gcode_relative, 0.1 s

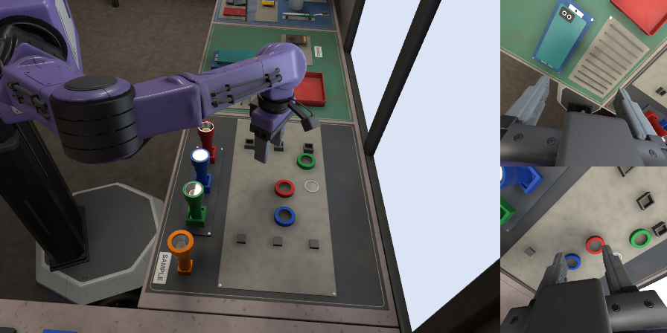R 480 -368 140, -1 0 -100, 80 60 -1, 52. L 581 82 230, 0 0 -100, 0 -100 0, 94. Base. Camera 224 -873 722, 26 60 -75, 94 -35 4

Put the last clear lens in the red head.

T1 G91 G1 X20.8 Y-7.5 Z-10.1
